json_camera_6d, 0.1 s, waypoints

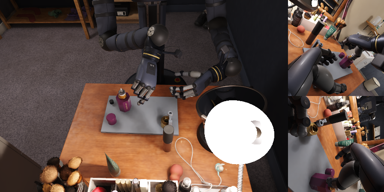R -19 -4 720, -48 61 63, 13 76 -64, 36, tips 15 11 124, 15 82 126, 7 44 74, -10 40 66, -22 39 59. L 124 -57 760, -91 -7 41, 32 -75 58, 68, tips 15 -6 125, 21 -88 125, 4 -88 125, -12 -89 122, -27 -89 109. Camera 674, -5 -62 -78
{"right": {"position": [-0.019, -0.004, 0.720], "rotation": [0.868, 0.225, 0.444, 0.131, 0.757, -0.641], "gripper": 0.036, "thumb": [0.015, 0.011, 0.124], "index": [0.015, 0.082, 0.126], "middle": [0.007, 0.044, 0.074], "ring": [-0.010, 0.040, 0.066], "little": [-0.022, 0.039, 0.059]}, "left": {"position": [0.124, -0.057, 0.760], "rotation": [-0.264, -0.657, -0.706, 0.322, -0.750, 0.578], "gripper": 0.068, "thumb": [0.015, -0.006, 0.125], "index": [0.021, -0.088, 0.125], "middle": [0.004, -0.088, 0.125], "ring": [-0.012, -0.089, 0.122], "little": [-0.027, -0.089, 0.109]}}

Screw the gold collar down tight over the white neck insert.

{"right": {"position": [-0.004, 0.006, 0.717], "rotation": [0.974, 0.132, 0.186, 0.018, 0.770, -0.638], "gripper": 0.036, "thumb": [0.015, 0.012, 0.124], "index": [0.015, 0.082, 0.126], "middle": [0.007, 0.044, 0.074], "ring": [-0.010, 0.041, 0.065], "little": [-0.021, 0.039, 0.059]}, "left": {"position": [0.123, -0.057, 0.760], "rotation": [-0.267, -0.656, -0.706, 0.314, -0.752, 0.580], "gripper": 0.068, "thumb": [0.015, -0.005, 0.125], "index": [0.021, -0.089, 0.126], "middle": [0.004, -0.089, 0.125], "ring": [-0.012, -0.089, 0.122], "little": [-0.027, -0.091, 0.108]}}
